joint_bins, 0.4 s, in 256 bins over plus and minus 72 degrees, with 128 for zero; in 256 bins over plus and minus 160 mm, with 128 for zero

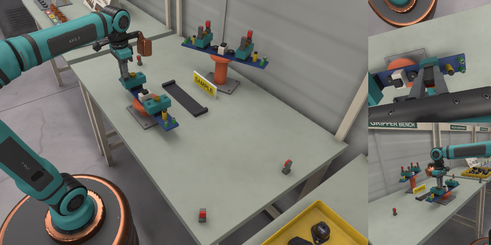R joints -27 -18 110 0 88 19, 426 185 168, 0 0 -100, -14 99 0, 17. Base. Camera 221 -806 787, 32 67 -67, 90 -44 0

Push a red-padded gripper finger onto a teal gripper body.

128 128 126 128 130 128 64 128 128 128
